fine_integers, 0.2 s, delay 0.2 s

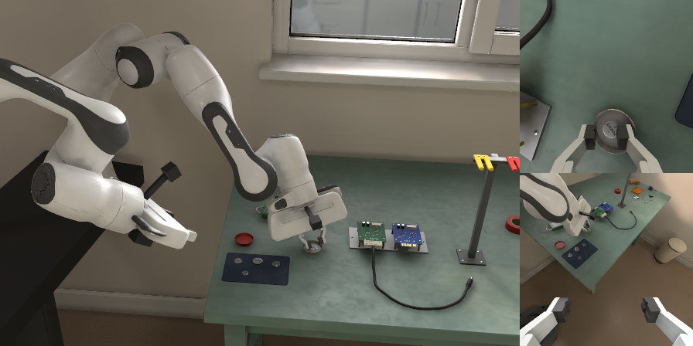R 595 -226 292, 58 58 -58, 76 -64 12, 80. L 801 150 24, 41 -29 -86, -83 -51 -22, 23. Camera 1013 -1158 1024, -23 82 -52, 96 27 1
59528,-22645,29234,-22889,-11433,-12597,8000,80141,14974,2436,25737,-15257,8029,2272

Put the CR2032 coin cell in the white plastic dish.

59519,-22653,29235,-22889,-11434,-12597,8000,80118,15024,5874,25740,-15246,8041,5172
